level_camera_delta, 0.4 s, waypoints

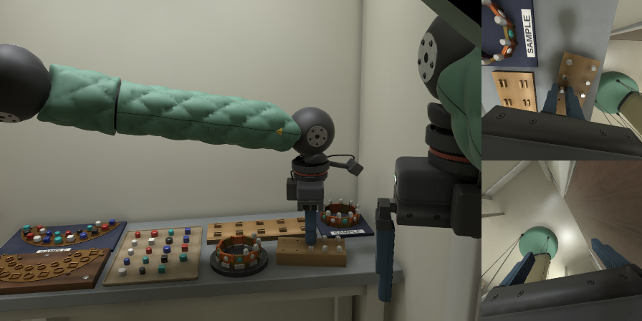R 180 238 332, 0 100 0, 97 0 -26, 110. L 116 395 759, 0 100 0, -16 0 -99, 15. Base. Camera 1256, -2 30 95, 100 6 0

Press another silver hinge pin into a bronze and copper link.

R500500500500500500500 L499500500500500500485 B500500500
